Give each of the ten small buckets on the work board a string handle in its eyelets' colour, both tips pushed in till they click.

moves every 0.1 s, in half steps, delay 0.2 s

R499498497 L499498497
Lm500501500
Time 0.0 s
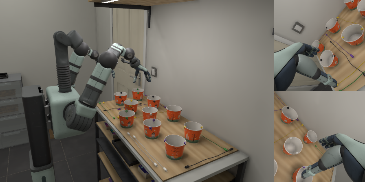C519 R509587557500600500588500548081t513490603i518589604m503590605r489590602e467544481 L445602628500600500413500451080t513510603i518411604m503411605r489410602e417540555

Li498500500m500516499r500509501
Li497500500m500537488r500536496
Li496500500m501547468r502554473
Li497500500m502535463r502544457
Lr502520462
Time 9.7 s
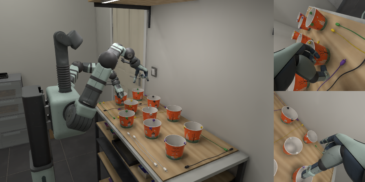C519 R509587557500600500588500548061t513489603i513589604m505536563r491534555e467544481 L469646625515598509449500586013t514479591i514442591m505464562r491466556e389582621

L497568496
L499550497
L499536497e509522504
L499516497e505514503
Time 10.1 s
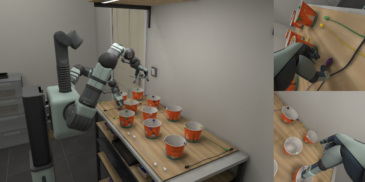C519 R509587557500600500588500548061t513489603i513589604m505536563r491534555e467544481 L468664624515599509450500587013t514479591i514442591m505464562r491466556e391589623

Le504508502
hold
hold
Rt500502500i500499500 L502500496
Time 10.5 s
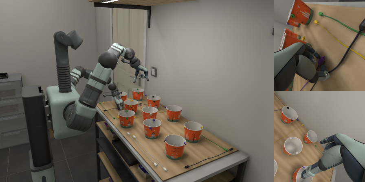C519 R509587557500600500588500548061t513489603i513589604m505536563r491534555e467544481 L468669624515598509450500587013t514479591i514442591m505464562r491466556e391591623

Rt500505501i500496501 Lt500498500i500502500
Rt500507501i500493501 Lt500495500i500505500
Rt500509497i500490496 L501498498
Rt500511492i500489492 Li500505500
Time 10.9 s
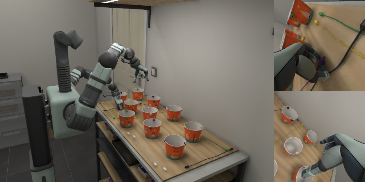C519 R509587557500600500588500548057t513492604i513587604m505536563r492534555e467544481 L468669624515598509450500587013t514479591i514443591m505464562r491466556e392592623

Rt500511488i500490488 Li501505500
Rt500510489i500491490 Lt500498500i500505500
Rt500510493i500491494 Li500505500
Rt501510497i501491498 Lt500497500i500505500
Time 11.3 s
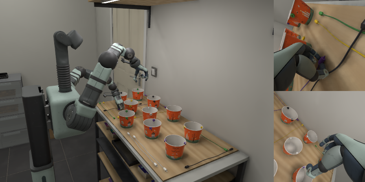C519 R509587557500600500588500548037t513505597i513572597m505536563r492534555e467544481 L469669624515598509450500587005t514474591i515449592m505464562r491466556e392592623

Ri501495500 Lt500500499i500502499
Rt501503500i501495500 Lt501496497i501505497m500500498r500500498
Rt500501500i500496500 Lt502491495i502509494m500500497
Lt502490495i502509494r500500497
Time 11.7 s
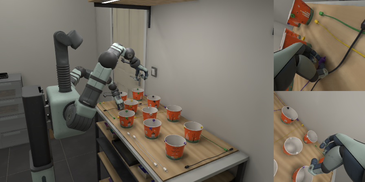C519 R509587557500600500588500548020t514517591i514562592m505536563r491534555e467544481 L469669624515598509450500587003t514473591i515452592m505464562r491466556e392592623

Rt500502500 Lt501489495i502510494m500500497
Rt500501500 Lr500500498e506486496
Rt500503499i501496499m500500499r500500499 Lm500500497r500500498e513476493
Rt500501500i500499500r501500500 Li501511494r500500498e516468490
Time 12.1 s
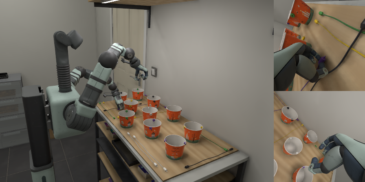C519 R509587557500600500588500548017t514518591i514558592m505536563r492534555e467544481 L468669624515598509450500587001t515472590i516453591m505464559r491466553e392592623

Rt500501500i500499500r500500501 Le519468489
Rt500501500i499502500r500500501 L497498496m500500498r500499498e521470488
Ri500501500m500500501 Le522472487
Le525474486
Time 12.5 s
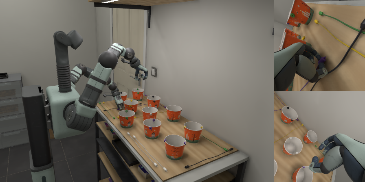C519 R509587557500600500588500548014t514520590i514556591m505536562r492534555e467543481 L469669624515598509450500587001t514472590i517453591m505463556r491466551e394585621

Lm500499498r500499498e530476486
Le532478485
Le535482484
Le535486484
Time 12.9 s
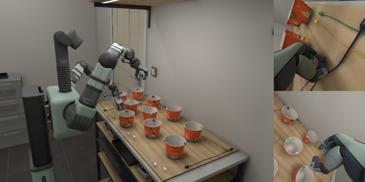C519 R509587557500600500588500548013t514521590i514558591m505536563r492534556e467544481 L468669624515598509450500587001t514472590i516453592m505463554r491465549e399579618

Le538488483
Le542492483
Le542496483
L498492495e533498488
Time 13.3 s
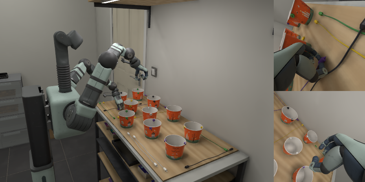C519 R509587557500600500588500548013t514521590i514558591m505536563r492534556e467544481 L468669624515598509450500587001t514472590i516453592m505462553r491464547e406575615

L498482495e513494491
L499462497e496482491
L497438496
L499414497
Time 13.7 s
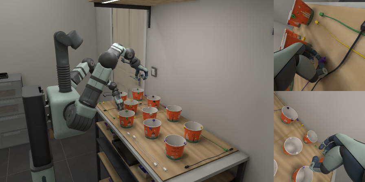C519 R509587557500600500588500548013t514521590i514558591m505536563r492534556e467544481 L468668624515598509450500587001t514472590i516453592m505462553r491464547e412573611

L499398497t503490496
L497392496495496502500
L496400496483486503500
L494408495474480503500
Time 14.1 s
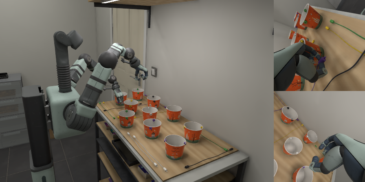C519 R509587557500600500588500548013t514521590i514558591m505536563r492534556e467544481 L468652624515598509450500587001t514472590i516453592m505462553r491464547e407564607

L494412495470476503500
L493412492469476504500
L494412490470476503500
R499502497499496497500 L496410489470476503500
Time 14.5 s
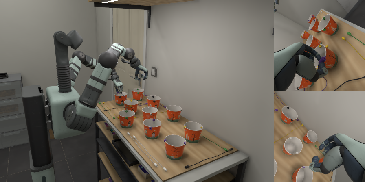C519 R509587557500600500588500548013t514521590i514558591m505536563r492534556e467544481 L468632623513599495439512578001t515472590i516453592m505462553r491464547e395561608

R496508503496490489500 L497410492470476503500
R494516513495484484500 L502412496471476504500
R493522519491478478500 L508414502471476504500
R492526521490474475500 L521418508470476503500
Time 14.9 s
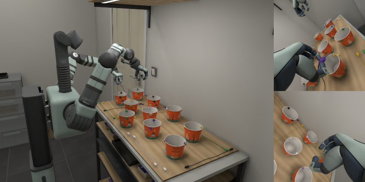C519 R509588557502600500587499550013t514521590i514558591m505536563r492534556e467544481 L467615621514597478428525564001t515472590i516453592m505462553r491464547e385563611

R492526521489472472500 L538430519470476503500
R492526521489472472500 L550442530470476503500
R494528521489474472500 L559456539471476504500
R494528521491474473500 L566466542471474504500
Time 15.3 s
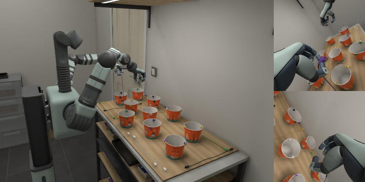C519 R508593562521598494574488566013t514521590i514558591m505536563r492534556e466544482 L471596623518589458416536541001t515472590i516453592m505462553r491464547e384568614

R492526521491472473500 L569470541470474503500
R491526518489472472500 L563462534470476503500
R491526518489472472500 L555448523470476503500
R493526519489474472500 L548434506470476501500
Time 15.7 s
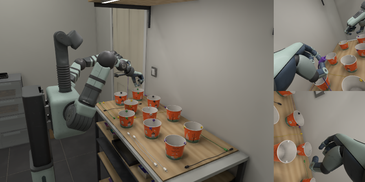C519 R507598567539592493559480578013t514521590i514558591m505536563r492534556e465544485 L483588631523580445410540520001t515472590i516453592m505462553r491464547e397577618

R493528519489474472500 L544426488472474502500
R491528518489472472500 L544430471472474502500
R491528518491472473500 L547440456472476502500
R493528519490474475500 L553452448470476503500
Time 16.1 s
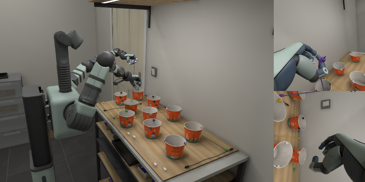C519 R506605572561579496535478591013t514521590i514558591m505536563r492534556e463545488 L497575635534565432408539491001t515472590i516453592m505462553r491464547e409578615

R495528520488474474500 L557464444470476503500
R495528520489472472500 L561472441470474503500
R493528519489472472500 L560478438471474504500
R494528517489472472500e510516521 L558480433471476504500
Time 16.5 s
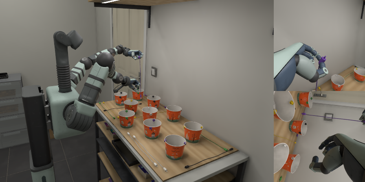C519 R505610577575566504512480597013t514521590i514558591m505536563r492534556e462547492 L508564626545551427411532468001t515472590i516453592m505462553r491464547e407573613

R494528517491474473500e528522516 L553478430470476501500
R495528518491474473500e534526513 L546474427470474501500
R495528518490474475500e524522514 L536468424471474504500
R495526515489476477500 L522462426471476504500
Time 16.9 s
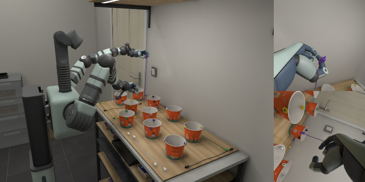C519 R505616582585550516489488599013t514521590i514558591m505536563r492534556e464550496 L521559613558536426418521446001t515472590i516453592m505462553r491464547e408569611

R494520513492480480500 L504458430474480503500
R496512507496486487500e518516505 L492460445479482501500t501490496i502511492
R499504502499492493500 L488468461484486501500
L492482476490492502500
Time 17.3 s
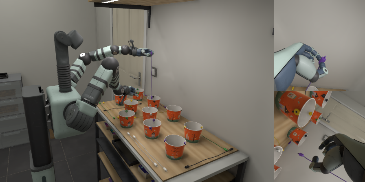C519 R504621587589537527471498596013t514521590i514558591m505536563r492534556e467553499 L527552598569522431429506430001t515472590i516453592m505462553r491464547e407563607

R499498497500500500500 L496492489
L497496496
L497498496500500500500
hold
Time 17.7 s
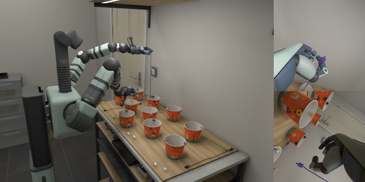C519 R504622587589534530468500595013t514521590i514558591m505536563r492534556e469554498 L526547593574518435434500425001t515472590i516454591m505462553r491464547e406560605

hold
hold
hold
R498498495
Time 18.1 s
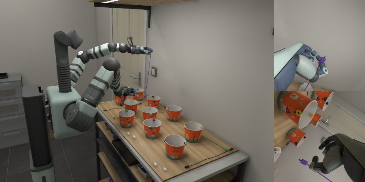C519 R504622587589534530468500595013t514521590i514558591m505536563r492534556e469554498 L526547593574518435434500425001t515472590i516454591m505462553r491464547e406560605

R499498493
hold
hold
hold
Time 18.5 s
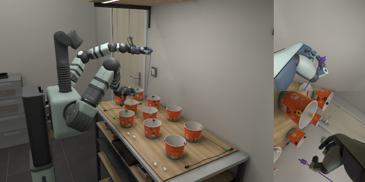C519 R504622587589535530468500595013t514521590i514558591m505536563r492534556e469554498 L526547593574518435434500425001t515472590i516454591m505462553r491464547e406560605

hold
hold
hold
hold
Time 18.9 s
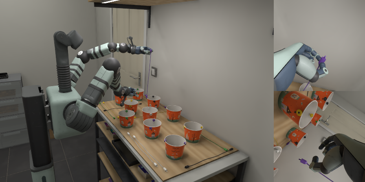C519 R504622587589535530468500595013t514521590i514558591m505536563r492534556e469554498 L526547593574518435434500425001t515472590i516454591m505462553r491464547e406560605

hold
R521504504 L490498488
R545508509 L485498481
R554512509 L488498483
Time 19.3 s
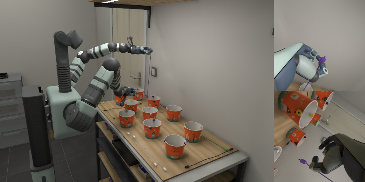C519 R504622587589535530468500595013t514521590i514558591m505536563r492534556e469554498 L526547593574518435434500425001t515472590i516454591m505462553r491464547e406560605

R549512509
R529506505
R509500500
hold
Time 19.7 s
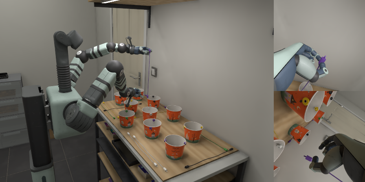C519 R514624589589535530468500595013t514521590i514558591m505536563r492534556e473558499 L524547591574518435434500425001t515472590i516454591m505462553r491464547e404560605

hold
hold
hold
L502500496
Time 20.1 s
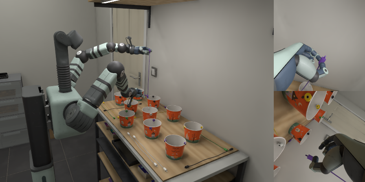C519 R515624590589534530468500595013t514521590i514558591m505536563r492534556e474558499 L524547591574518435434500425001t515472590i516454591m505462553r491464547e404560605

L502500496
hold
hold
hold
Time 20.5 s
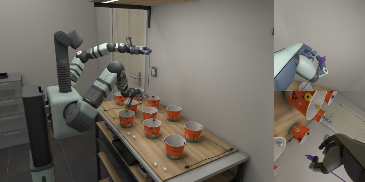C519 R515624590589535530468500595013t514521590i514558591m505536563r492534556e474558499 L524547591574518435434500425001t515472590i516454591m505462553r491464547e404560605

hold
R517498502494500495500
R533498505488500492500
R538502508490500493500
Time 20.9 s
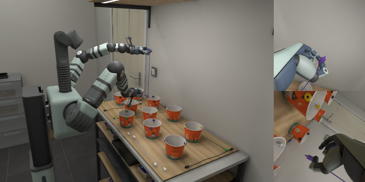C519 R515624590589535530468500595013t514521590i514558591m505536563r492534556e474558499 L524547591574518435434500425001t515472590i516454591m505462553r491464547e404560605

R535506506
R521504504
hold
hold
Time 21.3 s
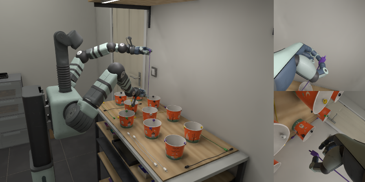C519 R523625592590532528468507595013t514521590i514558591m505536563r492534556e474561501 L524548591574518435434500425001t515472590i516454591m505462553r491464547e404560605

hold
hold
hold
hold
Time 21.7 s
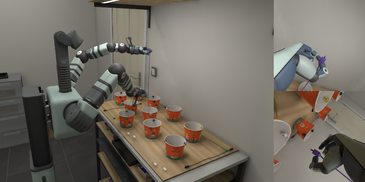C519 R524625592590532528468507595013t514521590i514558591m505536563r492534556e475561501 L524547591574518435434500425001t515472590i516454591m505462553r491464547e404560605

hold
R500498496
Rt500501500i500499500 Lt500490496
R500498496t500505500i500495500
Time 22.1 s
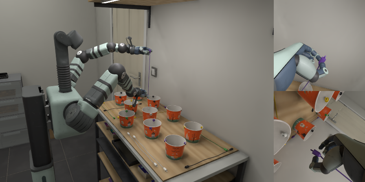C519 R524625592590532528468507595013t514521590i514558591m505536563r492534556e475561501 L524548591574518435434500425001t515472590i516454591m505462553r491464547e404560605

hold
Rt501504500i501495500
Ri501495500
Ri500495500
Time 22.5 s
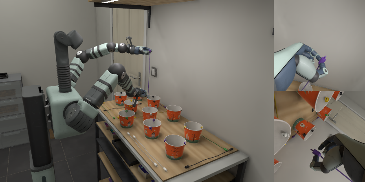C519 R524625592590532528468507595008t514525590i515554592m505536563r492534556e475561501 L524548591574518435434500425001t515472590i516454591m505462553r491464547e404560605

Rt500501500i500495500
Rt500502500i501495500
Rt500499500i500499500
Rt500503498i501497498m500500499r500500499
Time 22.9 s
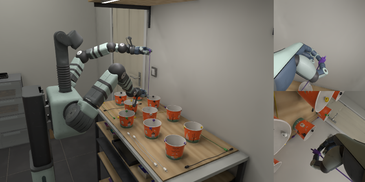C519 R524625592590532528468507595004t515527591i515549592m505536563r492534556e475561501 L524547591574518435434500425001t515472590i516454591m505462553r491464547e404560605

Rt501508496i501493495m500500497r500500497
Rt501511495i502490494
Ri502491495m500500497
Rt501511495i502489494m500500497r500500498
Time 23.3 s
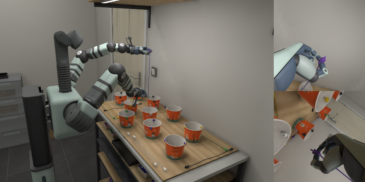C519 R524625592590532528468507595002t515527590i516547591m505536561r492534555e475561501 L524547591574518435434500425001t515472590i516454591m505462553r491464547e404560605

Rr500500498
Rt502508496i499492496m500500497r500500498
Rt501505498i500495498r500500498
Rm500500497r500500498
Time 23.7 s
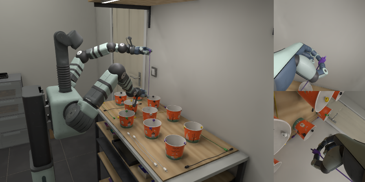C519 R524625592590532528468507595001t514528590i516547592m505536558r492534552e475561501 L524548591574518435434500425001t515472590i516454591m505462553r491464547e404560605

Rr500500498
Rm500500498r500501498
hold
hold
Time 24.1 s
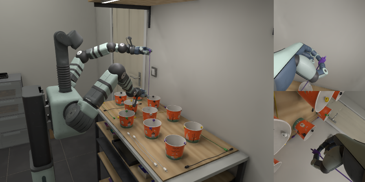C519 R524625592590532528468507595001t515528590i515547592m505537555r492534549e475561501 L524547591574518435434500425001t515472590i516454591m505462553r491464547e404560605

Ri501494497m500501499r500501499
hold
Rt501506497i501494496
Rr500501499
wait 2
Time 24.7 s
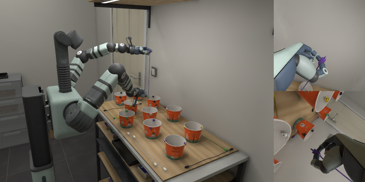C519 R524625592590532528468507595002t515528590i515547592m505537553r492536547e475561501 L524547591574518435434500425001t515472590i516454591m505462553r491464547e404560605

hold
R479484483504506504500e501490489 L512514504504504502500
R460468469512512511500t501508496i502492495 L528532512507508504500t501486493i503514489
R446454457518518518500t501509496i502491495 L538552517511512505500t502485493i504515489
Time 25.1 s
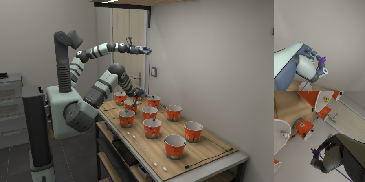C519 R524625592590532528468507595002t515528590i515547592m505537553r492536547e475561501 L524548591574518435434500425001t515472590i516454591m505462553r491464547e404560605

R441452452521520522500t501510496 L541560521513514506500i504515488
R444454452520522523500i501490494 L537562521515516505500t502485493
R451460451519524525500t501512494i500488493 L530562515516516504500
R461466453519526525500t502514493i502487492 L521562511517514502500
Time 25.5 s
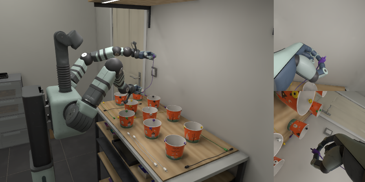C519 R512616583589541521481491598002t515528590i518547592m505537553r492536547e472553495 L532559596566526430427503432001t514472590i516454591m505462553r491464547e411564605

R467472454519526525500t501515492i503486491 L514562507519514503500
R475478456516526526500 L507560504521514504500
R483482458516526526500t501509495i502491494 L501556498521514502500
R489488459516526526500t501508496i502492495 L496556496521516499500
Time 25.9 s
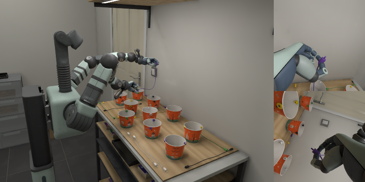C519 R504610573583555512502476597001t515528590i515546592m505537553r492536547e467547489 L537573598558537427420509441001t514472590i516454591m505462553r491464547e418569606

R494494459513526527500 L492556494522516500500
R499498462513528527500 L487554491522514500500
R502500461512528526500 L482552487522514500500
R506504461512526526500 L479550485523514498500
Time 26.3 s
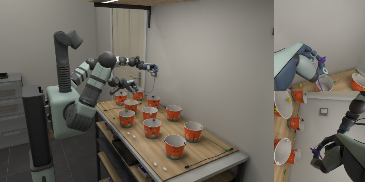C519 R502609566573568505522469593002t515528590i518547592m505537553r492536547e465545485 L536584598550547428414516451001t514472590i516454591m505462553r491464547e419572607

R510508462512526526500 L479548480525514499500
R513512464511528528500 L478548478525514499500
R515512465511528528500 L476544477525514499500e489504508
R516514463512528526500e531510482 L471544477525512499500
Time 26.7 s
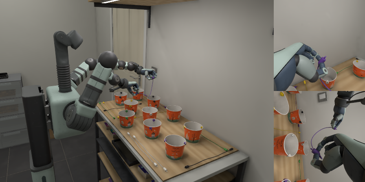C519 R503611557557582498548469582002t515528590i518546592m505537553r492536547e467544482 L531597595542561433409525465001t514472590i516454591m505462553r491464547e417573609

R516516463512528526500 L471544474525512499500
R517518462510528525500 L470540471525514499500
R519518462510528525500 L471538470525514499500
R519522462512528526500 L471538468525512499500
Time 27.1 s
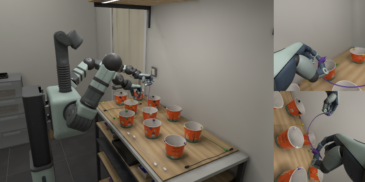C519 R506614551541591495567473569002t515528590i518546592m505537553r492536547e472545478 L526606592538571440407530477001t514472590i516454591m505462553r491464547e414573610

R516522463512528526500 L472538466525512499500
R516522463510528525500 L473536464525512499500
R514524462511528523500 L474534462524512501500
R514524460511528523500 L477530461526510502500
